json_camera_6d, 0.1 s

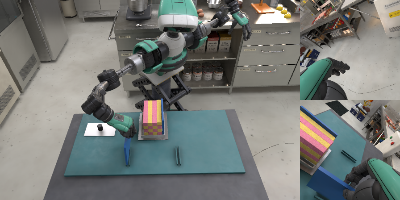R -101 148 1007, 6 75 66, 100 -3 -5, 3, tips 15 38 124, 24 56 125, 6 56 125, -10 40 61, -21 40 55. L 541 -397 1438, 5 75 66, -66 -47 58, 96, tips 15 12 123, 21 -106 124, 4 -106 125, -13 -107 122, -28 -104 102. Base. Camera 933, -5 -75 -66
{"right": {"position": [-0.101, 0.148, 1.007], "rotation": [0.013, -0.660, 0.751, 0.998, -0.034, -0.047], "gripper": 0.003, "thumb": [0.015, 0.038, 0.124], "index": [0.024, 0.056, 0.125], "middle": [0.006, 0.056, 0.125], "ring": [-0.010, 0.040, 0.061], "little": [-0.021, 0.040, 0.055]}, "left": {"position": [0.541, -0.397, 1.438], "rotation": [-0.748, 0.467, -0.471, -0.662, -0.474, 0.581], "gripper": 0.096, "thumb": [0.015, 0.012, 0.123], "index": [0.021, -0.106, 0.124], "middle": [0.004, -0.106, 0.125], "ring": [-0.013, -0.107, 0.122], "little": [-0.028, -0.104, 0.102]}, "base": [0.000, 0.000, 0.000]}

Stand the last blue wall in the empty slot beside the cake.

{"right": {"position": [-0.092, 0.119, 1.028], "rotation": [0.013, -0.668, 0.744, 0.998, -0.033, -0.047], "gripper": 0.000, "thumb": [0.016, 0.054, 0.118], "index": [0.022, 0.048, 0.122], "middle": [0.005, 0.048, 0.121], "ring": [-0.010, 0.041, 0.059], "little": [-0.021, 0.039, 0.053]}, "left": {"position": [0.540, -0.398, 1.439], "rotation": [-0.748, 0.467, -0.471, -0.662, -0.473, 0.581], "gripper": 0.096, "thumb": [0.015, 0.012, 0.123], "index": [0.021, -0.106, 0.124], "middle": [0.004, -0.106, 0.125], "ring": [-0.013, -0.107, 0.122], "little": [-0.028, -0.104, 0.102]}, "base": [0.000, 0.000, 0.000]}
